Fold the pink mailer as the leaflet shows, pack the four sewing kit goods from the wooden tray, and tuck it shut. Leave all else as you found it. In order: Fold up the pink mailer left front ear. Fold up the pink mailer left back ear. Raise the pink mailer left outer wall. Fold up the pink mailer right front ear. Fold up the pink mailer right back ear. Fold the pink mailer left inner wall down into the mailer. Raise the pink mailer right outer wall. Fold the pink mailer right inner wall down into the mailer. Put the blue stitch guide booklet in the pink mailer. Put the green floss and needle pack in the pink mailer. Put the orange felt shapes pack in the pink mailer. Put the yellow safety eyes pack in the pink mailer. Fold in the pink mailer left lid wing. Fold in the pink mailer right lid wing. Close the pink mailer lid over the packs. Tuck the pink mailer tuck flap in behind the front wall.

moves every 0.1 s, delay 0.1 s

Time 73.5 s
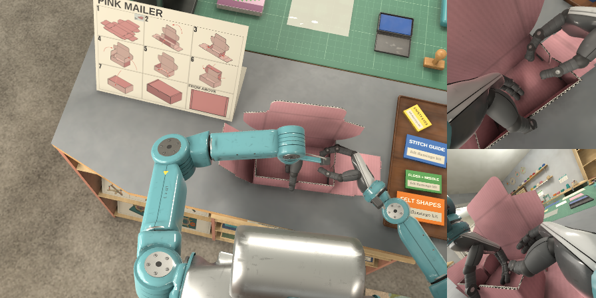C568 R570804362405523520517486598030t518525624i521570625m504570625e642797264 L549811353503586448490449415061t514489624i522412625m505415626e472770352

Rt495499500m498500499 L500496502t500501500i500489499
Rt494499500 L499489501t501501500i500494499m500484499
L498474500499502499500i499506501m500489499
Rt494499499m498500500 L496458502501504499500i499513501m500505499e497473507
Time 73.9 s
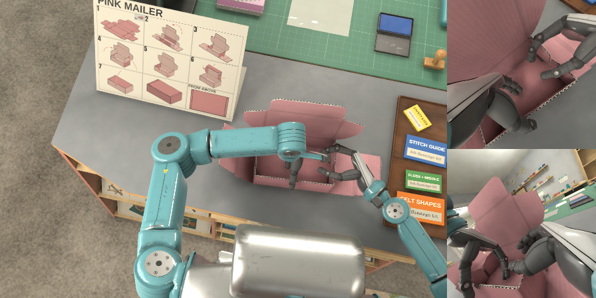C568 R570804362405523520517486598030t516524625i521570625m504569625e642797264 L549808353503585447490448415075t515490624i522402624m505398626e473769352

R499508500t495500499 L489457504504508499500i500513501m499516500e489463508
L482468507508512499500m499517499e480470505
Rm498499501 L477478508510515498500i500503500m499512499e474482502
L477482508510517498500
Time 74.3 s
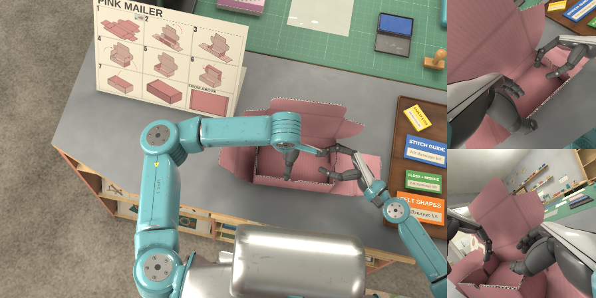C568 R570803362405523520517486598029t516525624i521570625m504570625e642796264 L543792355499589455477456413061t515490624i521416625m504413625e468757355

Rt495498500 L477483509510517498500m500502500
L476484509510516498500
L475485508510516498500
L475486508510516498500
